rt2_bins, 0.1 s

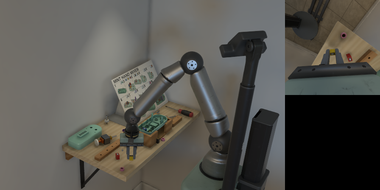R 414 172 49, 0 -1 -100, 80 60 0, 18. Base. Camera -376 1331 1080, 48 -75 -44, -83 -55 4

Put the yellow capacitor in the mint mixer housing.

0 130 114 140 129 128 143 255 128 128 128
